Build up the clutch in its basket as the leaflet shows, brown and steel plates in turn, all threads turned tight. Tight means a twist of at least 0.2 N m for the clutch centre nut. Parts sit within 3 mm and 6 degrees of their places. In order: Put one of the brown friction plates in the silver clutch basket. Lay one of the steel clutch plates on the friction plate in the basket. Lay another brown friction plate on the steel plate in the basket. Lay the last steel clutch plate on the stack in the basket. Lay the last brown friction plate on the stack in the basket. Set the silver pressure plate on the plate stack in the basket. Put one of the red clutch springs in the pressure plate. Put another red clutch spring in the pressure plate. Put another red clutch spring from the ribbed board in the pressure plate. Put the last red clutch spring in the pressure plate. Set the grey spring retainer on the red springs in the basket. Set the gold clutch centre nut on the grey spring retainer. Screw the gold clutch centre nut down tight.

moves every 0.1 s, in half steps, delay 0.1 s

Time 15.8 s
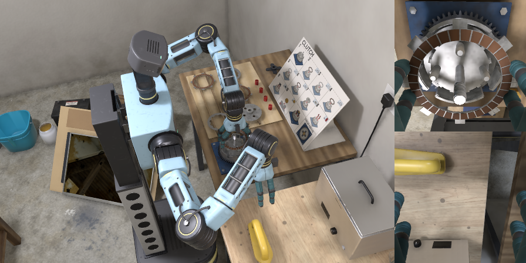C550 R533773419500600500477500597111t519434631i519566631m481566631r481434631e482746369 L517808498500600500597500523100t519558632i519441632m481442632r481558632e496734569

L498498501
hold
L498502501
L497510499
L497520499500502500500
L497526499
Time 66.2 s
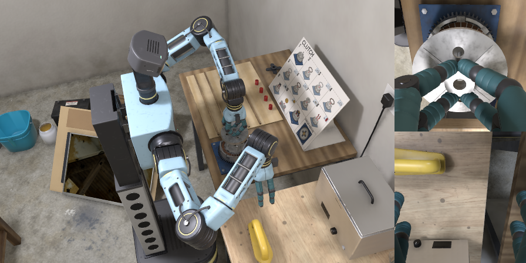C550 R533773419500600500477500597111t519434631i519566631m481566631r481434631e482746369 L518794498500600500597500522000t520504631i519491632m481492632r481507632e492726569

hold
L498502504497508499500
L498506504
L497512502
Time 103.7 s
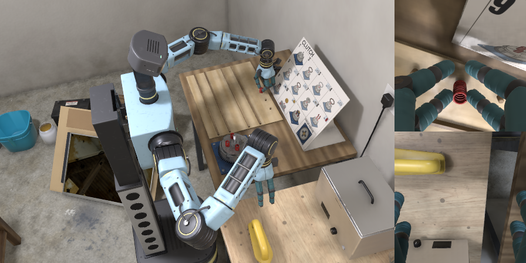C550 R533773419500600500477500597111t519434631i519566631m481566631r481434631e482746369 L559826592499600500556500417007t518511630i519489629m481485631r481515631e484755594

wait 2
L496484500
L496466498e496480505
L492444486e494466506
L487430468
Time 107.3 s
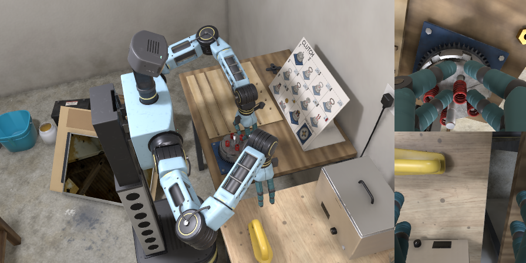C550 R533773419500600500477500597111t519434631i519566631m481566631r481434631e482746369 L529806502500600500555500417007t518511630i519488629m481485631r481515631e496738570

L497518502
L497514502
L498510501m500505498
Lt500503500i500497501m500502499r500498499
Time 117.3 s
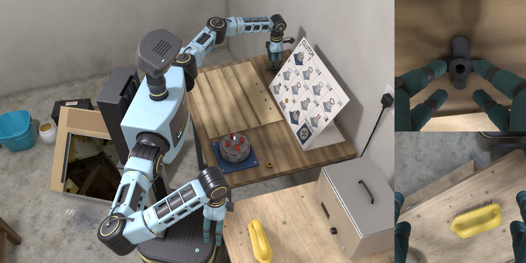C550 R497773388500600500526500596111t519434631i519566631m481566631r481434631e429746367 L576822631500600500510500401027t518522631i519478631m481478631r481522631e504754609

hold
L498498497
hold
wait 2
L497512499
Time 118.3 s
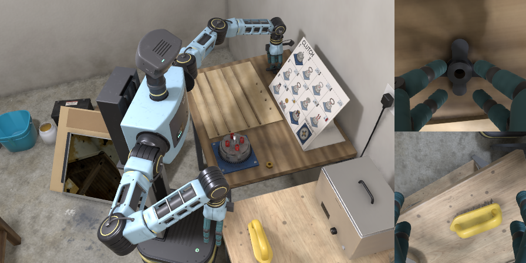C550 R497773388500600500526500596111t519434631i519566631m481566631r481434631e429746367 L576827632500600500511500401027t518522631i519478631m481478631r481522631e505755609

L497524499
hold
hold
L497500499
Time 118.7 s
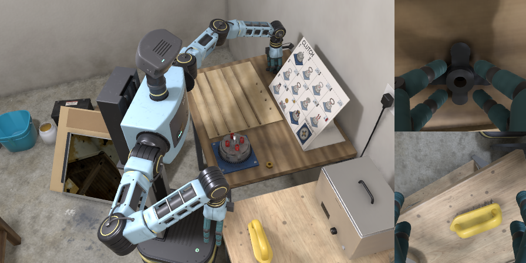C550 R497773388500600500526500596111t519434631i519566631m481566631r481434631e429746367 L576830632500600500511500401027t518522631i519478631m481478631r481522631e506756608

Lt500494500i500506500m500505500r500495500
hold
Lt500494500i500506500m500505500r500495500
Lt500494500i500506500m500505500r500495500
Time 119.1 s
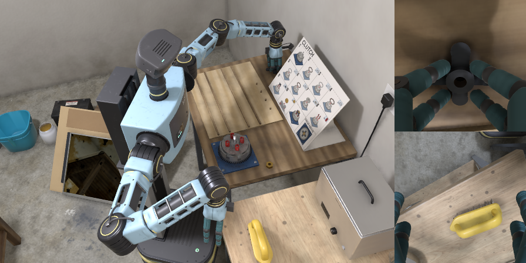C550 R497773388500600500526500596111t519434631i519566631m481566631r481434631e429746367 L576830632500600500511500401016t518516631i519484631m481482631r481518631e506756608

Lt500494500i500506500m500505500r500495500
Lt500494500i500506500m500505500r500495500
Lt500494500i500506500m500505500r500495500
Lt500494500i500506500m500505500r500495500
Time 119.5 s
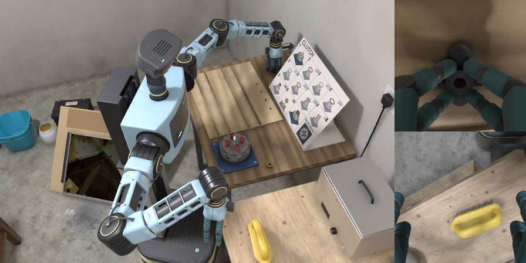C550 R497773388500600500526500596111t519434631i519566631m481566631r481434631e429746367 L576830631500600500511500401004t519509632i519489632m481487631r481513631e506756608

Lt500495499i500506499m500505500r500495500
Lm500506500r500494500
Lt500497499i500503499m500507499r500493499
Lt500495498i500506498m500505498r500496498
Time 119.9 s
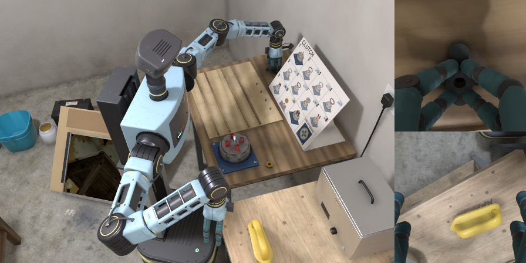C550 R497773388500600500526500596111t519434631i519566631m481566631r481434631e429746367 L576830631500600500511500401001t519508632i519490632m481489632r481510632e505756608

Lt500492496i500511495m500509495r500491495
Lr500492496
Lm500508496
hold
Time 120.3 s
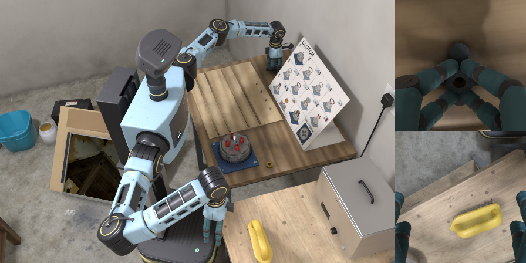C550 R497773388500600500526500596111t519434631i519566631m481566631r481434631e429746367 L576830631500600500511500401001t519508632i519490632m481491631r481508631e505756608

hold
L499484498
L497466495
L492440486
L486422473
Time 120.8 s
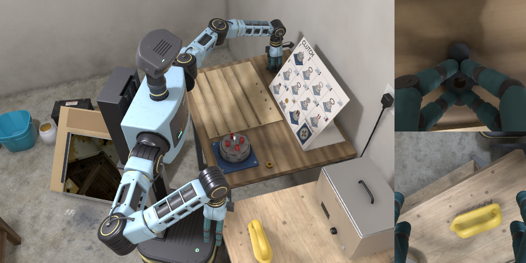C550 R497773388500600500526500596111t519434631i519566631m481566631r481434631e429746367 L576827631500600500511500401001t519508632i519490632m481491631r481508631e505756609

L474406448
L463402422i500512495m500509496r500492496
L452408396500498500500
L444418379498496501500
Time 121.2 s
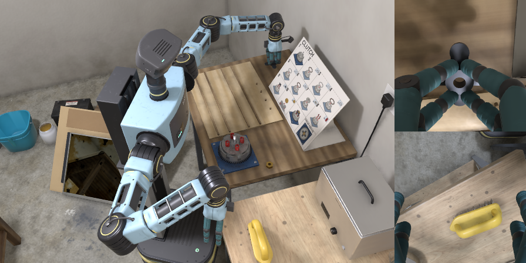C550 R497773388500600500526500596111t519434631i519566631m481566631r481434631e429746367 L571811620501600500511500401001t519508632i519490632m481491631r481508631e494754613

L438432367498496501500e454508512
L437442360498496501500e466510509
L433454355498496501500e477508505
L432460354499494503500e491504501
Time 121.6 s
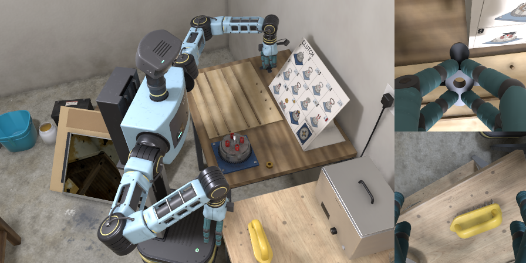C550 R497773388500600500526500596111t519434631i519566631m481566631r481434631e429746368 L562801597501600500513500401001t519508632i519490632m481491631r481509631e487755616

L431468352499494503500
L430474350497494502500
L430478350497494502500
L431482347497494502500
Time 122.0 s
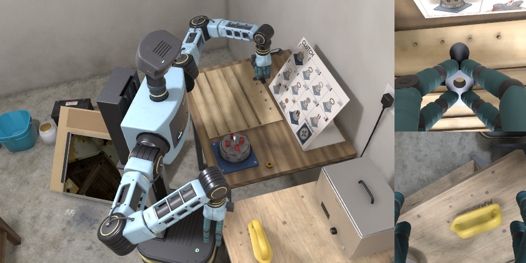C550 R497773388500600500526500596111t519434631i519566631m481566631r481434631e429746368 L551796573501600501517500401001t519508632i519490632m481491631r481509631e488754615

L431484347
L429488349499494503500e573472469
L430490350e584462462
L430492350497494502500e595452445
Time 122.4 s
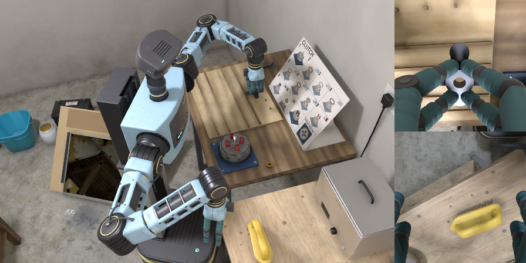C550 R497773388500600500526500596111t519434631i519566631m481566631r481434631e429746368 L541794551501600501520501402001t519508632i519490632m481491631r481509631e496752613

L430494350
L429494351498496501500
L429496351499496503500
L431498355
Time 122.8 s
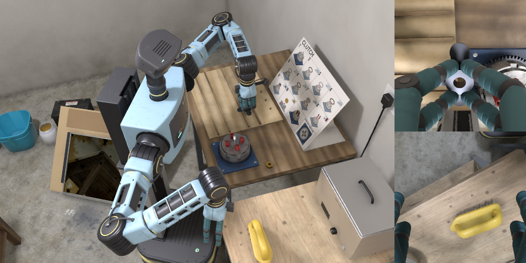C550 R497773388500600500526500596111t519434631i519566631m481566631r481434631e429746367 L529793523501600501522501403001t519508632i519490632m481491631r481509631e518742598

L436500368497498502500
L443504385497498502500e565466382
L453508409e546474403
L465512432
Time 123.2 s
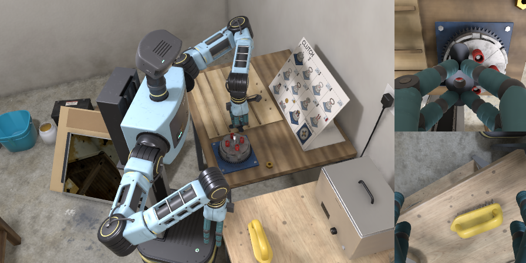C550 R497773387500600500526500596111t519434631i519566631m481566631r481434631e429746367 L520793502500600501523501403001t519508632i519490632m481491631r481509631e531736578

L477510460
L488506481
hold
hold
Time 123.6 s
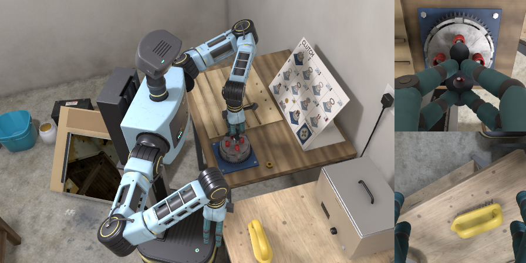C550 R497773387500600500526500596111t519434631i519566631m481566631r481434631e429746367 L518795497500600500524500403001t519508632i519490632m481491631r481508631e533735572

hold
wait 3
L499500506
hold
hold
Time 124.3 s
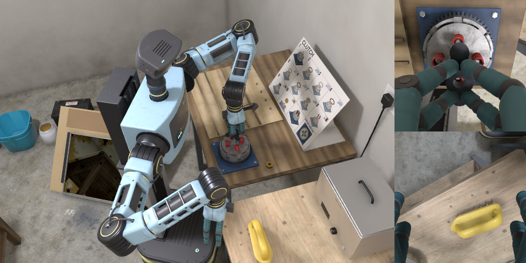C550 R497773387500600500526500596111t519434631i519566631m481566631r481434631e429746367 L518795497500600500524500403001t519508632i519490632m481491631r481508631e533735572

hold
hold
L498498504500502500500
L497500507
L497502507
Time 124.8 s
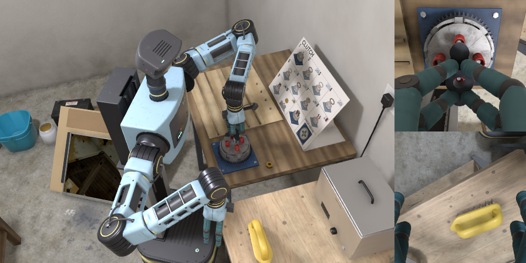C550 R497773387500600500526500596111t519434631i519566631m481566631r481434631e429746367 L518795497500600500523500403001t519508632i519490632m481491631r481508631e533735572

L498506504
L498508501
L498512501
L498518501
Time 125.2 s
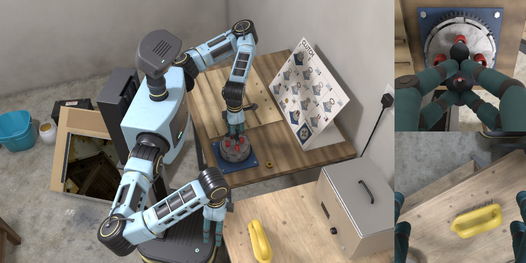C550 R497773387500600500526500596111t519434631i519566631m481566631r481434631e429746367 L518797498500600500523500403001t519508632i519490632m481491631r481508631e533736572

L498524504
L498528504
L498528504
L498526501
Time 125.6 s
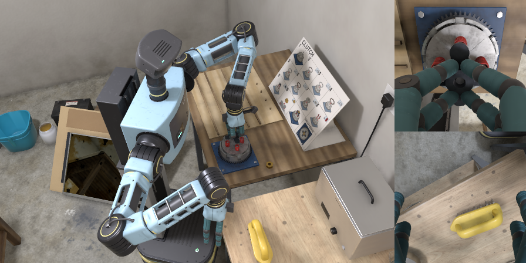C550 R497773387500600500526500596111t519434631i519566631m481566631r481434631e429746367 L518801498500600500523500403001t519508632i519490632m481491631r481508631e534738572

L498522501
L498518501
L499512503
hold
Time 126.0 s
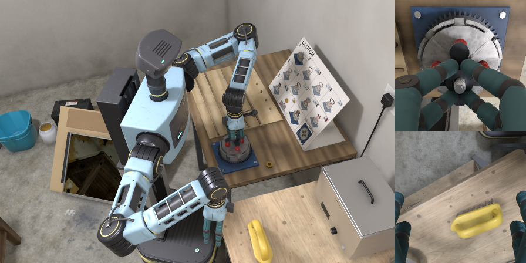C550 R497773387500600500526500596111t519434631i519566631m481566631r481434631e429746367 L518804498499600500523500403001t519508632i519490632m481491631r481508631e534739572

L499504503
Lt500496498i500506497m500504498r500497498
Lt500505499i500497498m500496499r500505499
Lt500511499i500490499m500490500r500511500
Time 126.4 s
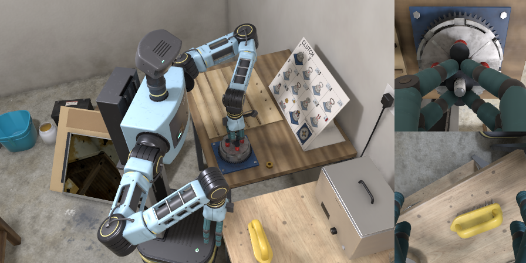C550 R497773387500600500526500596111t519434631i519566631m481566631r481434631e429746367 L518805498500600500523500403002t519509631i519490631m481490631r481510631e534740572

Lt499512499i500489499m500489500r500511500
Lt499509500i500490500m500490500r500509501
Lt500503500i500496500m500496500r500504500
Lm500499500r500501500
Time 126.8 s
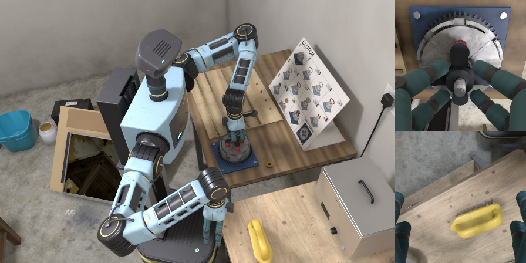C550 R497773387500600500526500596111t519434631i519566631m481566631r481434631e429746367 L518805498500600500523500403025t519520631i519479631m481480631r481520631e534740572

Lm500501500
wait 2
L508476497t500498499i500503499m500503499r500497499
L522454491500494500500t500495499i500508498m500508498r500492498
L554452473499472498500t500499500i500502500m500502500r500498500
L587468458500444500500t500497500i500505499m500506499r500494499
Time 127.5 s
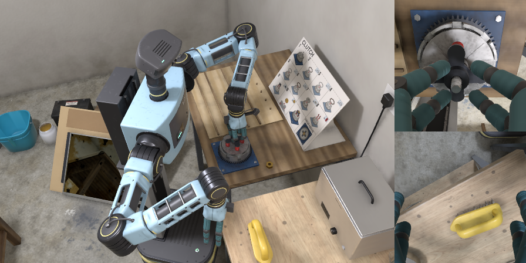C550 R497773387500600500526500596111t519434631i519566631m481566631r481434631e429746367 L522800496500600500527500404017t519517630i519484630m481484630r481516630e534738571

L610494446500418500500t500502501i500497501m500497501r500503501e513492452
L621520441500400500500i500497501
L616548444499390498500
L602574453498388497500
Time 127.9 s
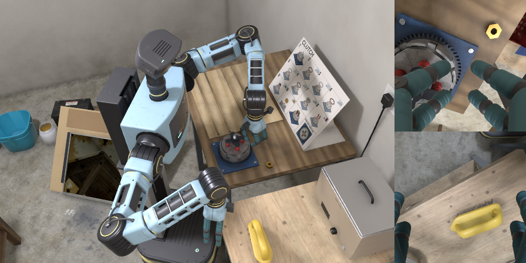C550 R497773387500600500526500596111t519434631i519566631m481566631r481434631e429746367 L540801486498600500571501430021t519519631i519482631m481482631r481518631e537738562

L578594466500400496500
L553602476500420496500
L530594488499448498500
L516578495
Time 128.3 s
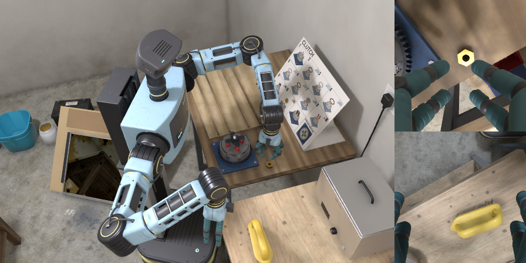C550 R497773387500600500526500596111t519434631i519566631m481566631r481434631e429746367 L551815481499600500595501469022t519519631i519481631m481481631r481519631e538743556

L504550500499490498500
hold
L499508503
hold
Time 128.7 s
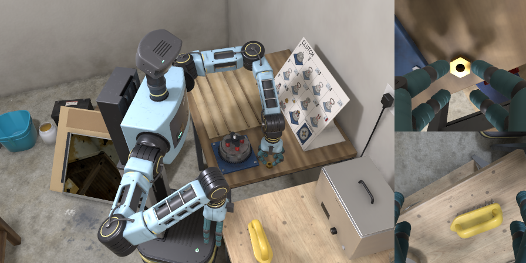C550 R497773387500600500526500596111t519434631i519566631m481566631r481434631e429746367 L552823481500600500597500476022t519519631i519481631m481481631r481519631e539748554

hold
hold
L498514504
L498528504
L498538504
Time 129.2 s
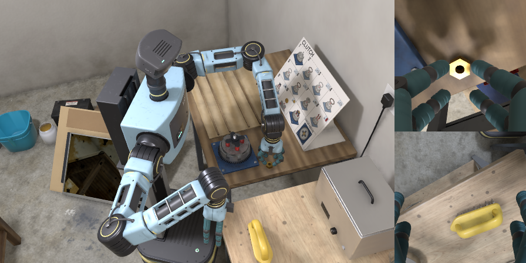C550 R497773387500600500526500596111t519434631i519566631m481566631r481434631e429746367 L552825481500600500597500476022t519519631i519481631m481481631r481519631e539749554

L499540503
L499534503
L498526504
hold
